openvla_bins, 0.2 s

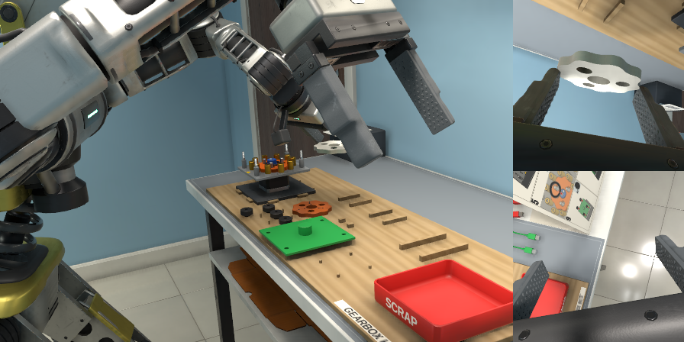R 115 -31 410, 47 87 -15, -68 25 -69, 110. L 151 -63 1032, 61 51 60, -62 -16 76, 75. Base. Camera 378, -8 -96 -27

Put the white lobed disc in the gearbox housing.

128 128 128 128 128 128 255 98 122 159 128 128 128 153 128 128 128
